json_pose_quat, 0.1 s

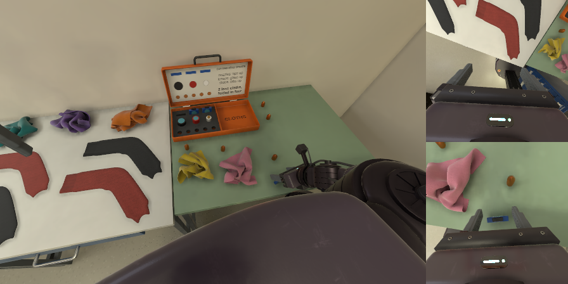R 245 -391 50, 50 -2 -87, -4 -100 0, 66. L 428 280 377, 0 0 -100, 2 -100 0, 110. Base. Head -26 54. Camera 118 -32 639, 52 -25 -81, -43 -90 0
{"right": {"position": [0.245, -0.391, 0.050], "rotation": [0.005, 0.966, -0.021, 0.258], "gripper": 0.066}, "left": {"position": [0.428, 0.280, 0.377], "rotation": [0.002, 1.000, 0.010, -0.002], "gripper": 0.110}, "base": [0.000, 0.000, 0.000], "head": [-0.449, 0.949]}

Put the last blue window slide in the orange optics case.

{"right": {"position": [0.242, -0.390, 0.047], "rotation": [0.004, 0.966, -0.017, 0.258]}}
